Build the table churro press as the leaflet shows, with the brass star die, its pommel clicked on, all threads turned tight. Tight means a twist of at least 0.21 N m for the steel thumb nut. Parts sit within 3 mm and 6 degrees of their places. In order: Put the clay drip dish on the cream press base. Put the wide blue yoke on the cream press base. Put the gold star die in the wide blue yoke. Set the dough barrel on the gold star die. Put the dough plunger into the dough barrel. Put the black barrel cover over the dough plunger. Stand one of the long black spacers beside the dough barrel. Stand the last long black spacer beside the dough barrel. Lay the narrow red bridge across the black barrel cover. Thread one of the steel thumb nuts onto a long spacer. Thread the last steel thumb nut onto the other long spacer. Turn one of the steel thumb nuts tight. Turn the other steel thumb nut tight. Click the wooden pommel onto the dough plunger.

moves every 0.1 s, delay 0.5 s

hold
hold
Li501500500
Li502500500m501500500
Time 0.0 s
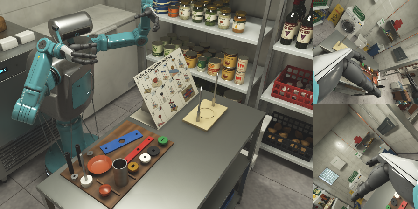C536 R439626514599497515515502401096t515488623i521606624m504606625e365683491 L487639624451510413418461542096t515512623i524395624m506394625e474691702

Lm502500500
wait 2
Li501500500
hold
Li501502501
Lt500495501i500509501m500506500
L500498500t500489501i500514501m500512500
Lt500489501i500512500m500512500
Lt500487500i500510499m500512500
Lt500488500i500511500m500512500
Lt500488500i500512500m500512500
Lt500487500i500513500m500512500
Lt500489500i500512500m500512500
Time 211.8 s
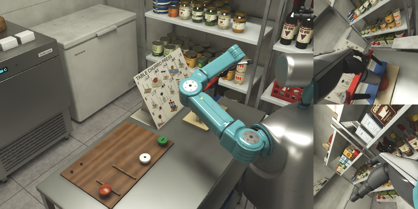C536 R665611580419497559559502581096t515488623i521606624m504606625e711678553 L580691561500600499535499406000t533422595i524385619m506459564e535661492

L502498508i512495496
L503498508
L504498508i510496497
L506498508i509499498
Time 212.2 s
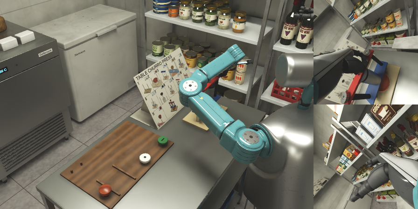C536 R665611580419497559559502581096t515488623i521606624m504606625e711678553 L580690561500600499535499406000t533422595i526387621m506459564e535661492

L507498507i507500499
L507499505i505504501e504496502
L507499504i505504501
L507499503i502504502
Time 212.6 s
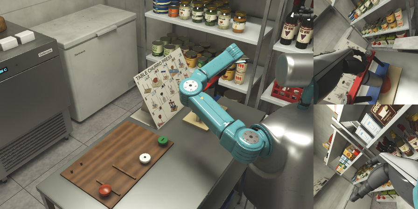C536 R664611580419497559559502581096t515488623i521606624m504606625e711678553 L578690564500600499536499407000t533422595i530385619m506459564e535661492

L507500502i499505502
L507500502i496509504
L506500501i496506503
L507500499i496507503
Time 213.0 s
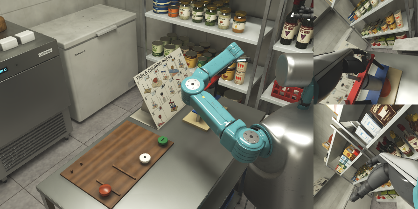C536 R665611580419497559559502581096t515488623i521606624m504606625e712678553 L580690566500600500534500406000t533422595i536381617m506459564e537660493

L507500498i496507503
L506500497i495509504
L504500495i495509504
L504500494i496510505
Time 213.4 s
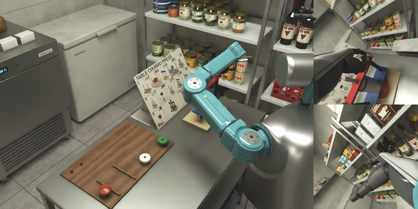C536 R665611580419497559559502581096t515488623i521606624m504606625e712678553 L583690567500600500533500406000t533422595i536385618m506459564e539660494

L502501494i496508504
L501501493i495508503
L499501493
L498500494i495505502
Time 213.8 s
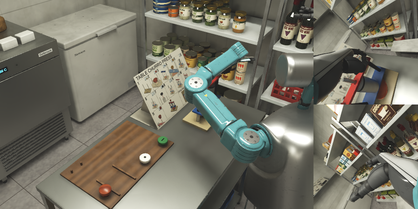C536 R665611580419497559559502581096t515488623i521606624m504606625e712678553 L585690567500600501533501406000t533422595i533387619m506459564e540660495

L497500494i495502501
L495500494
L494500495i495502500
L493501496i496500500
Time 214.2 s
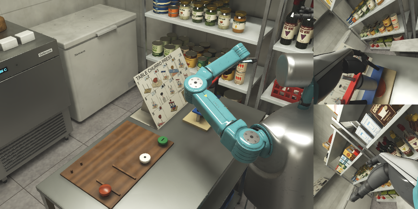C536 R665611580419497559559502581096t515488623i521606624m504606625e712678553 L587690564500600501532501405000t533422595i531395623m506459564e540660495

L493501497i497498499
L493501498i498497499
L494500499i501493497
L495500500i501492497
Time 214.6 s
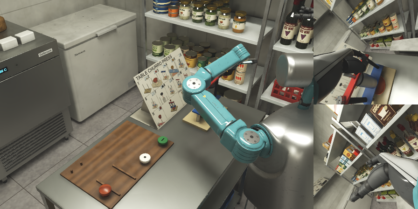C536 R665611580419497559559502581096t515488623i521606624m504606625e712678553 L586690562500600501532501405000t533422595i528398624m506459564e538660494

L495500502i502492497
L494500504i502493498
L493500505
L494500507i502491497
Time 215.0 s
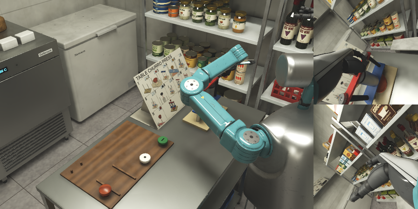C536 R665611580419497559559502581096t515488623i521606624m504606625e711678553 L583690561500600500533500406000t533422595i525398624m506459564e536660493

L496500508
L498500509i502489497
L499501509i504486496
L502500509i505485495
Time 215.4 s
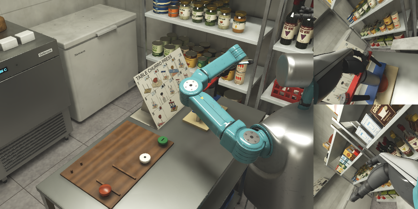C536 R665611580419497559559502581096t515488623i521606624m504606625e711678553 L581690561500600500532500405000t533422595i527399624m506459564e535661492

L504500509i505485494
L506500508i506484494
L508499508i506483493
L509499506i507490495
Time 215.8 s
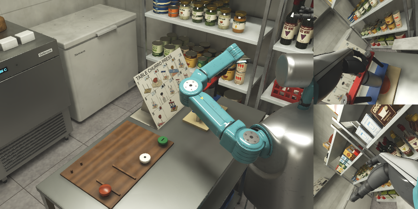C536 R665611580419497559559502581096t515488623i521606624m504606625e711678553 L579690563500600500534500406000t533422595i525400624m506459564e535661492

L507499503i506496497
L505500501i500507503
L505500501i498511505
L506500500i496511505
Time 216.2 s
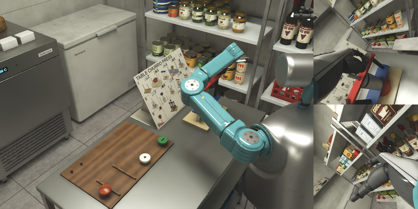C536 R665611580419497559559502581096t515488623i521606624m504606625e711678553 L580690566500600500534500406000t533422595i527383619m506459564e537661493

L506500498i498505502
L506501496i499506503
L506501495i499507503
L506501494i499509504
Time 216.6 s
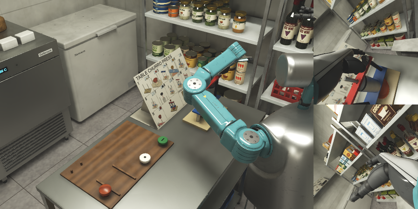C536 R665611580419497559559502581096t515488623i521606624m504606625e712678553 L583690567500600500533500406000t533422595i532381617m506459564e539661495

L505501494e499496498
L502502493i499511505
L500502492i498512505
L499503492i498513505
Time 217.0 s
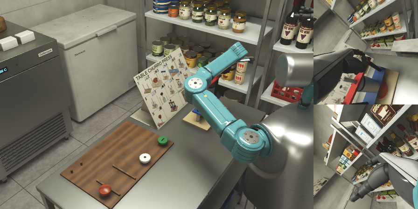C536 R665611580419497559559502581096t515488623i521606624m504606625e711678553 L585690567500600501533501406000t533422595i529381617m506459564e540660495

L498503493i497514505
L497504494i497514505
L496504494i497514505
L495504494i496514505
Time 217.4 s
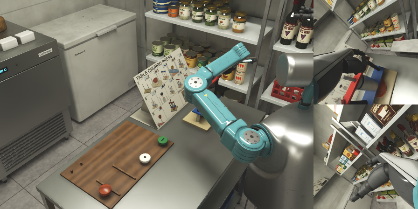C536 R665611580419497559559502581096t515488623i521606624m504606625e712678552 L586689565500600502533502406000t533422595i531383618m506459564e540659495

L494504495i495515505
L493504495i494516505
L492506497i495514504
L492506499
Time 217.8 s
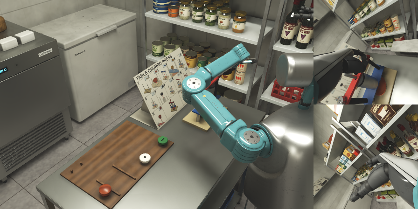C536 R665611580419497559559502581096t515488623i521606624m504606625e712678552 L586689563500600503533502406000t533422595i531387620m506459564e538659493

L491506500
L491507501i494510503
L491507502
L491508504
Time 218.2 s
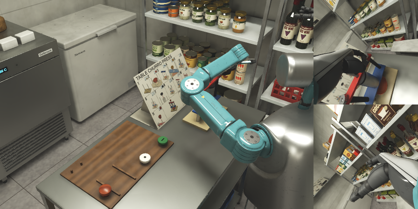C536 R665611580419497559559502581096t515488623i521606624m504606625e712678552 L584688561500600503532503405000t533422595i530392622m506459564e536659492

L492508505i494507502
L499501500500500500500
L500502498i494502501
Li496500500
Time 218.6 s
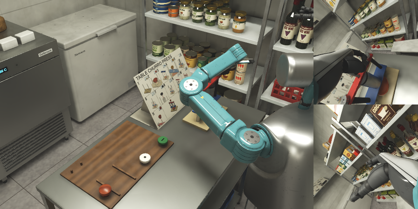C536 R665611580419497559559502581096t515488623i521606624m504606625e712678552 L582688562500600504531503405000t533422595i530396623m506459564e535660492

Li498498499
Li499497499
Li499496499
L498501499
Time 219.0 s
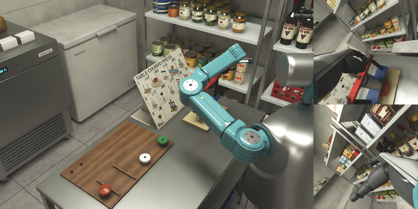C536 R665611580419497559559502581096t515488623i521606624m504606625e712678552 L582687563500600505530505405000t533422595i526401625m506459564e534660491

L498501495i500495498
L497500491i501495498
L497499490i503495498
L497495491i504495498
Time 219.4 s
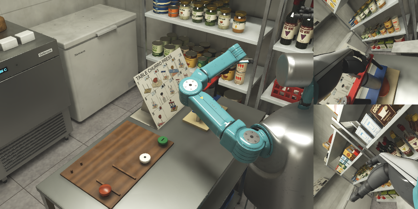C536 R665611580419497559559502581096t515488623i521606624m504606625e712678552 L582688562500600505531504405000t533422595i524399624m506459564e534660491

L498487495i504497499
L499480499
L501480500
L501484500
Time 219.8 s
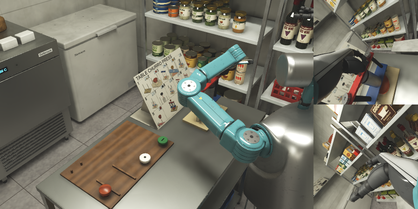C536 R665611580419497559559502581096t515488623i521606624m504606625e712678552 L581688560500600504531504405000t533422595i524393622m506459564e533660490

L500492500
hold
hold
hold
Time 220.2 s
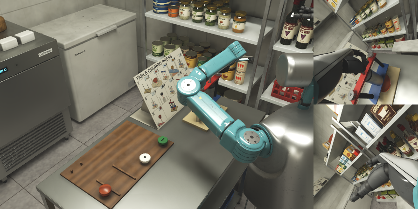C536 R665611580419497559559502581096t515488623i521606624m504606625e712678552 L580682558500600504531504405000t533422595i529390621m506459564e532658489

Lt499510511i499501501m500502507
Lt496535527i497503502m499498529
Lt490563531i496504503m500474554
Lt487570521i496504502m501441553
Lt486560505m502442534
Lt490537496m501460509
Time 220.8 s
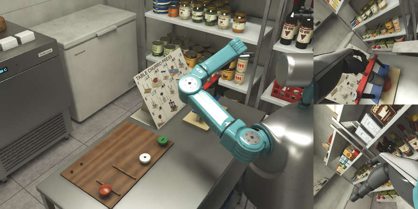C536 R665611580419497559559502581096t515488623i521606624m504606625e712678552 L580679558500600504531504405000t533422595i529390621m506460564e533656489

Lm500479500
hold
Lt499503499
hold
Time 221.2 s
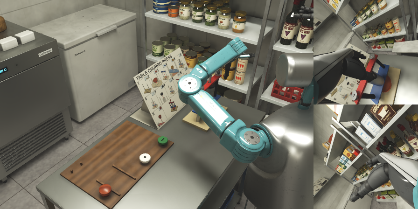C536 R665611580419497559559502581096t515488623i521606624m504606625e712678552 L580679558500600504531504405061t523485628i524394624m506426623e533656489

hold
hold
hold
hold
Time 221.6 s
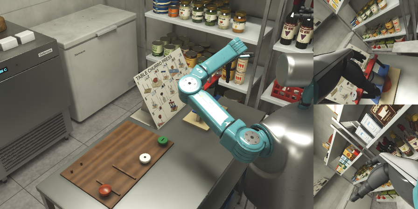C536 R665611580419497559559502581096t515488623i521606624m504606625e712678552 L580679558500600504531504405096t515511623i524394624m506395625e533656489

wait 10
L500501510499499500500t500493502i500506502m500502500
L500503522t500487502i500512502m500508500
L500506536498497500500t500484501i500516501m500512500
L500507544498495500500t500488500m500512500
L501507541498496501500t500491500i500509500m500512500e532497517
L501508532499497501500t500489500i500510500m500512500
L500510518t500486500i500512500m500512500
L499514507i500510500m500512500
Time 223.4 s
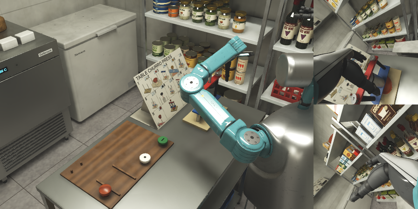C536 R665611580419497559559502581096t515488623i521606624m504606625e712678552 L580679562500600503532502405094t515507624i524400626m506396625e536656491

L499513502t500500499i500500499m500501500
L500510500t500496499i500503499m500503499
L500509500t500498500i500502500m500504500
L500507500t500498500i500503500m500503500
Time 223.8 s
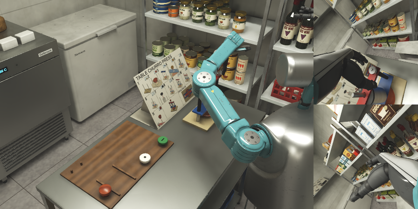C536 R665611580419497559559502581096t515488623i521606624m504606625e712678553 L581682579500600499537499407064t515492625i524415626m506412625e549655499

L500504500t501494500i500504500m500505500
Lt500501500i500499500m501500500
Lt500496500i500502500m500503500
Lt500502500i500499500m500501500
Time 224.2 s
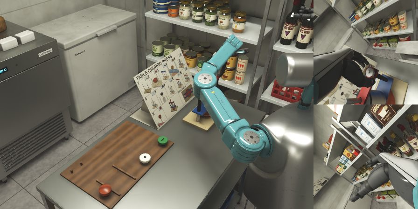C536 R665611580419497559559502581096t515488623i521606624m504606625e712678553 L581687580500600500538500407049t515484624i524422625m506419625e549658499

Lt500499500i500502500m500503500
Lt500496500i500504500m500505500
Lt500496500
Lt500496500i500504500m500505500
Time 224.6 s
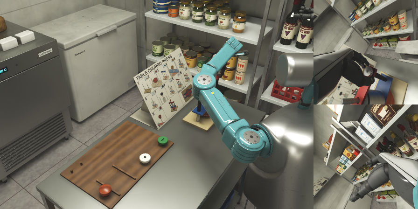C536 R665611580419497559559502581096t515488623i521606624m504606625e712678553 L581689580500600500538500407039t515479624i524426625m506425625e549659500

Lt500497500i500504500m500505500
Lt500497500i500504500m500505500
Lt500497500i500504500m500505500
Lt500496500i500504500m500502500
Lt500501500i500504500m500500499
Li500502500
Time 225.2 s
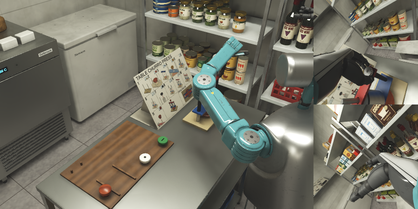C536 R665611580419497559559502581096t515488623i521606624m504606625e712678553 L581689580500600500538500407032t515476624i524429625m506430625e549659500

Lt501488497i499504499m500507498
Lt502476493i498510497m499512496
L500500499500501500500m499512496
L500500500500506500500i499511497
L500500500500511500500m500512495
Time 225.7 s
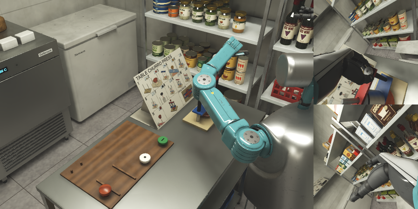C536 R665611580419497559559502581096t515488623i521606624m504606625e712678553 L581689580500600500538500407026t515475625i524435625m506434625e549659500

L500500500500514500500m500511496
L500500500500514499500t500477492i498511496m500511495
L501500500500513500500t499474490i498513495m500512495
L501500500500513500500t499471489i498515495m500514494
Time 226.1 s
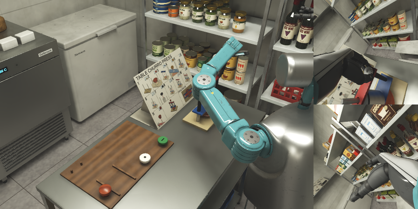C536 R665611580419497559559502581096t515488623i521606624m504606625e712678553 L581689580500600500536500407022t516472624i523435625m506435625e549659499

L501500500500513500500t498470488
L501500500500512500500i498516495
L501500500500512500500t497470488
L501500500500512499500
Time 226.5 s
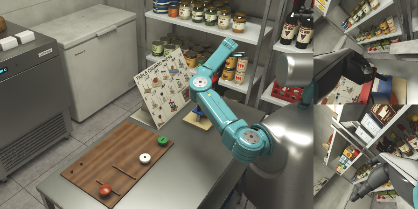C536 R665611580419497559559502581096t515488623i521606624m504606625e712678553 L581689580500600500518500402021t518472624i524436625m506437625e545661498

L501500500500509499500
L501500500500506500500
L502500500500505500500t495470488
L502500500499505500500
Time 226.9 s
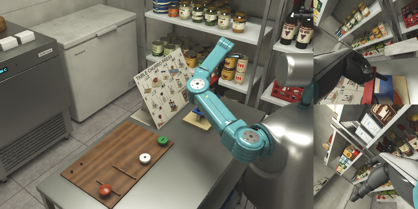C536 R665611580419497559559502581096t515488623i521606624m504606625e712678553 L581689580499600500501500400020t519471624i524435625m506437625e543663497

L500500500500499500500
hold
hold
Lt495470488i497513495m500515493
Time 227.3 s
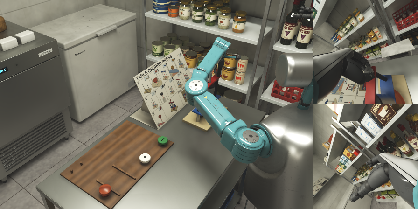C536 R665611580419497559559502581096t515488623i521606624m504606625e712678553 L580689580500600500490500401020t520471624i524435625m506437625e542664497

hold
Lt496483495i498507498m500509497
L498499500t500498500i500501500m500501500
Lt500501500i501499500m500499500
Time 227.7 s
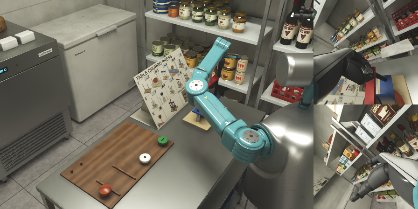C536 R665611580419497559559502581096t515488623i521606624m504606625e712678552 L581689580500600500490500401020t518472624i524437625m506436625e542664497

L498500500t500501500i500499500m500499500
Lt499501500i500499500m500498500
Lt499502500i500498500m500498500
Lt498507499i499492499m500492499
Lt497509499i499489499m500492499
L501496500t497506500i499492500m501493500
L501488500t498502500i499497500
L500482496500499500500
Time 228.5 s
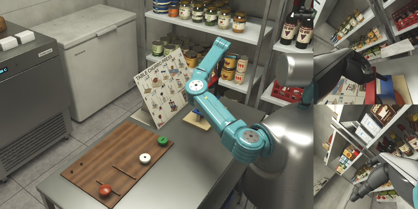C536 R665611580419497559559502581096t515488623i521606624m504606625e712678553 L581689580500600500490500401025t519474625i525434626m506434626e542664497

L497481489i500501500
L493485478500498500500
L487493466500496500500
L480499463500495500500
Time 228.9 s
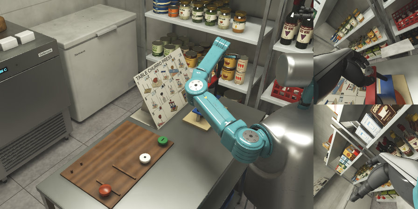C536 R665611580419497559559502581096t515488623i521606624m504606625e712678553 L580689580500600500490500401042t517482624i524425625m506426625e542664497

L472502471499495500500
L466503479499495500500e475502477
L464504483499495500500
L468502479499495500500
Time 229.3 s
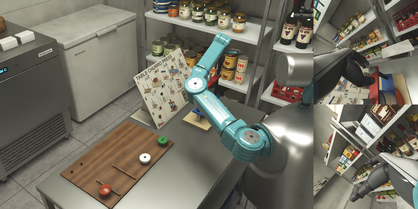C536 R665611580419497559559502581096t515488623i521606624m504606625e712678552 L579682576500600500491500400042t516481624i524425625m507425625e539660495

L475501469499495500500
L483501465500495500500
L489503469
L495506479
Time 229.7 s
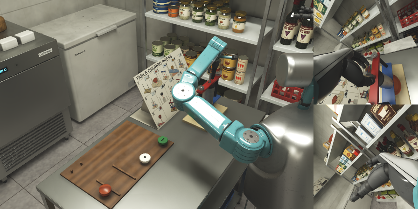C536 R665611580419497559559502581096t515488623i521606624m504606625e712678553 L568682564500600501499501400042t516481624i524425625m507425625e527662485

L498510490
L500512497
L500511500
L500509500
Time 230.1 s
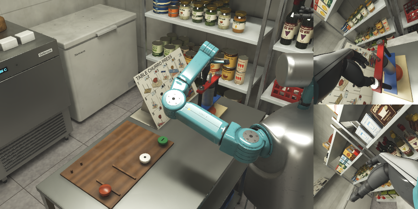C536 R665611580419497559559502581096t515488623i521606624m504606625e712678553 L556683552500600501506501400042t516481624i524425625m507425625e517664475

L500507500
L500505500
hold
hold
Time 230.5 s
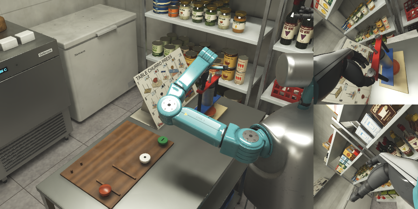C536 R665611580419497559559502581096t515488623i521606624m504606625e712678553 L555686546500600500507500400042t516481624i524425625m507425625e514667470

L500500500
hold
Lt499496500i500504500m500505500
hold
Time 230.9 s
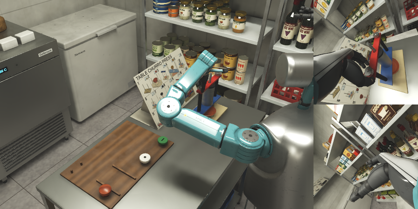C536 R665611580419497559559502581096t515488623i521606624m504606625e712678553 L555689546500600500507500400042t516481624i524425625m507425625e513668469

Li500504500m500505500
Lt500497500i500504500m500505500
Lt500497500i500504500m500505500
Lt500497500i500504500m500505500
Lt500497500i500504500m500505500
Lt500497500i500504500m500505500
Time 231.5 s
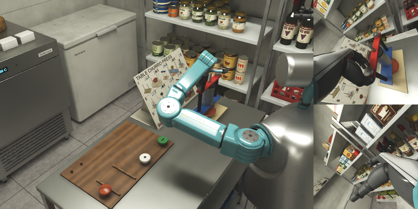C536 R665611580419497559559502581096t515488623i521606624m504606625e712678553 L555689546500600500507500400035t515478624i524428625m507429625e513668469

Lt500496500i500499500m500500499
Li499502500m500503499
Lt501485496i499507498m499508496
Lt503474491i498514496m499515494
L500500500500502500500t503470489i498516495m499517493
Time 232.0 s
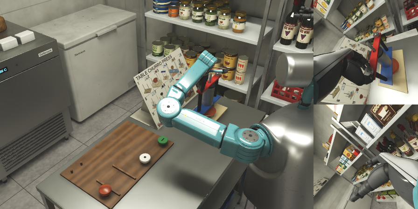C536 R665611580419497559559502581096t515488623i521606624m504606625e712678553 L555689546500600500507500400026t515475624i524433625m507435626e513668469

L500500500500508500500t502476492i498514496m500514495
L500500500500512500500t501480494i498512497m500512496
L500500500500514500500t501478492i498512496e498501496
L501500500500514500500t500474490i498514495m499513494
L501500500500513500500t499471489i498516495m499514494
L501500499500511499500t499470488i498517494m499514493
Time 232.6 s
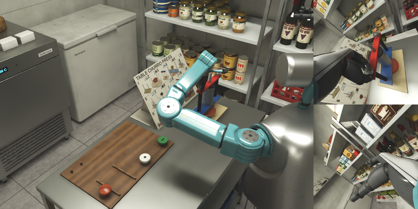C536 R665611580419497559559502581096t515488623i521606624m504606625e712678553 L555689546500600500506500400021t515472624i524435625m506437625e513668469

L502500499500508500500m500513494
L502500499499506500500
L503500499499505500500
L503500499500505500500
